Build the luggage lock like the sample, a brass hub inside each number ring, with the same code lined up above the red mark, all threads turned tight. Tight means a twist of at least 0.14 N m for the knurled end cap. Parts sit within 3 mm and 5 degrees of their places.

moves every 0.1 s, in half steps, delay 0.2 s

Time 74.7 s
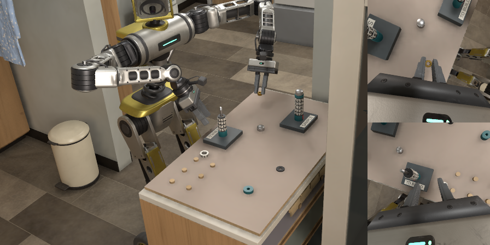C531 R496735638550586495489501401044e402672618 L547742695481587454408500540017e565687792

R495572474500488500500 L437458427499470503500
R497564485 L437462427501470502500
R498548494499498498500 L435464425500470500500
R501530497 L435468425500472500500e474458385
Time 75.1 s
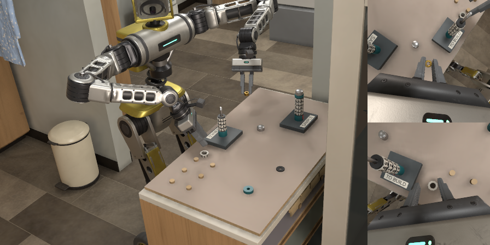C531 R493751630550587500499501400044e399680617 L533733679491587451402500519017e567680772

R502516499500500500500 L434472424498474501500e463460387
R500508500 L435478425498478501500e455470393
L444490439498484501500
L461498456500492500500
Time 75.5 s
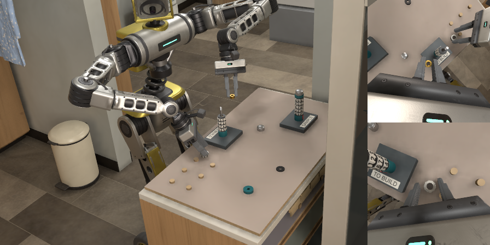C531 R493759629550587500500500400044e400683617 L519726662501587450400500498017e562671747

L478504474500496500500
L489508488
L498508497
hold
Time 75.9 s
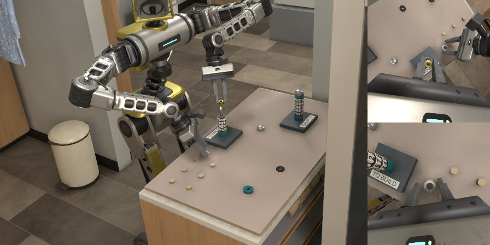C531 R493759629550587500500500400044e400683617 L510725652505587451400500490017e555669732

L500502500
hold
hold
hold
R500510500 L500504500
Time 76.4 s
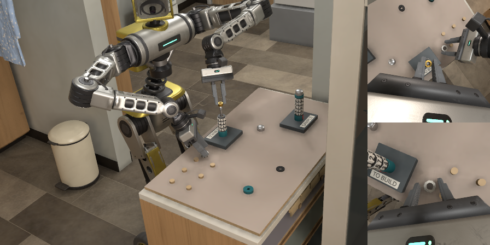C531 R493759629550587500500500400044e400683617 L510726651505587450400500490017e555669732

R500516500 L500506500
R500514500 L500510500
R499508498500500500460 L498514501
R499504498500500500460 L498526501
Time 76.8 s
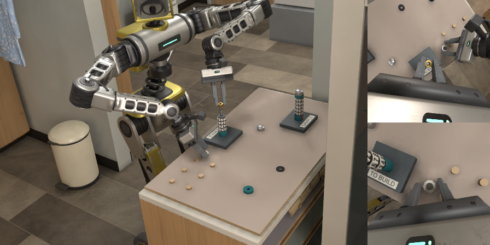C531 R493761629550587500500500400044e401684616 L510726651505587450400500490017e555670732

R500502500500500500469 L500534500
L499534498
L499530498
L500520500
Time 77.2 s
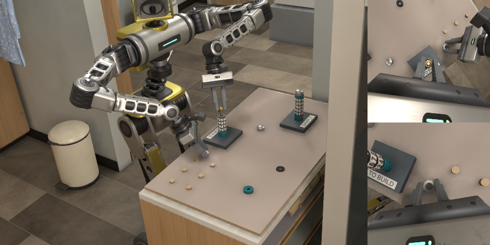C531 R493762628550587500500500400030e401684616 L510731651505587450400500490017e555673731

L500510500500500500512
L500504500
hold
hold
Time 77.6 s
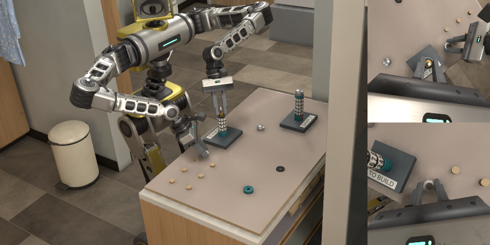C531 R493762628550587500500500400030e401684616 L510736651505587450400500490029e555675730

R500500500 L501498502500500500513
R500488500 L499488513
R500474500 L502474525
R503458505500498500500 L526460521497500499500
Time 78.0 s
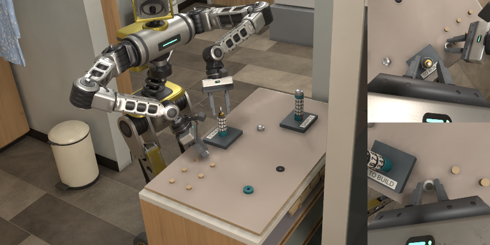C531 R493761629550587500500500400030e401684616 L510736652505587451400500490042e556675730

R509450513500494500500 L552454506496498501500e520478547
R516444520500490500500 L572470478493496500500e517494537
R519442525500486500500 L580490451487496499500e512514518
R522442529500484500500 L577510432484496498500e505528497
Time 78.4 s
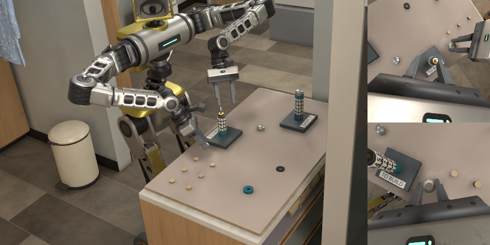C531 R494752630550587502503500400030e400682617 L517727654506585448401500489042e559671737

R524444532500484500500 L570524424484494498500e499530484
R525446534500486500500 L560532421483494497500
R528446534500486500500 L555538420483494497500
R530448538500484500500 L550542416483494497500
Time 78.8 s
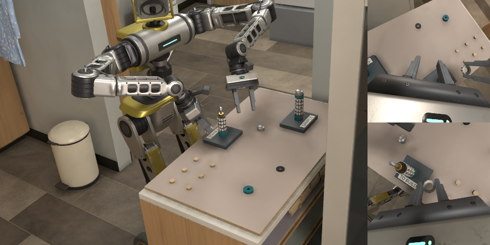C531 R499739637550587507514500401030e403676617 L534730640509579440401500485042e560676738

R530452538500484500500 L547546416483494497500
R531456539500486500500 L542548416483494497500
R533462543500488500500 L541550417483494497500
R528478539500492500500e539478505 L536550418483494497500e456550445
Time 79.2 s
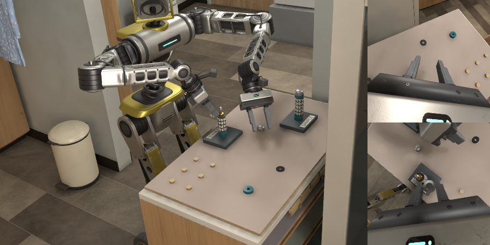C531 R506728645548587513525500403030e410671617 L545740622513572431402500481042e557686729

R522494529502496499500e529484504 L532552418483494497500e443550440
R510504515502498499500 L525548426489496498500
R503510505 L519542439494498499500
L509534463
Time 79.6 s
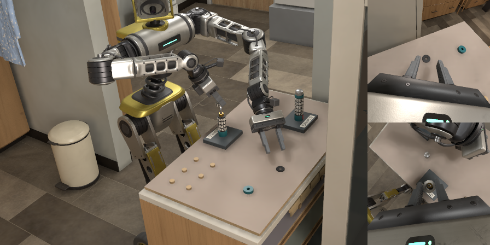C531 R511724652548587515530500405030e418667618 L552749606517564425403500477042e547697717

R500504500 L502530484497500499500
L499518496
L499510498
hold
